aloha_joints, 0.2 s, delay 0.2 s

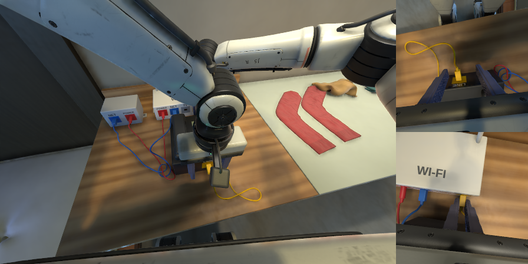R joints 104 15 -109 83 -92 66 61, 581 -35 44, 34 5 -94, 14 -99 0, 14. L joints 137 -6 -121 111 130 -49 95, 309 -42 54, 5 0 -100, -11 99 0, 70. Torso joints 259. Base. Head -4 50. Camera 147 -5 424, 64 -5 -77, -7 -100 0
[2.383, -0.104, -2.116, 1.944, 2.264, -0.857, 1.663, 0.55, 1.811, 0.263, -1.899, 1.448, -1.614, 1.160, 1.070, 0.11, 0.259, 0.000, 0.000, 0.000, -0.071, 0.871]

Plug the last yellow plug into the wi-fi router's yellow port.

[2.383, -0.104, -2.116, 1.944, 2.263, -0.856, 1.663, 0.55, 1.812, 0.265, -1.899, 1.453, -1.615, 1.163, 1.073, 0.23, 0.259, 0.000, 0.000, 0.000, -0.071, 0.871]
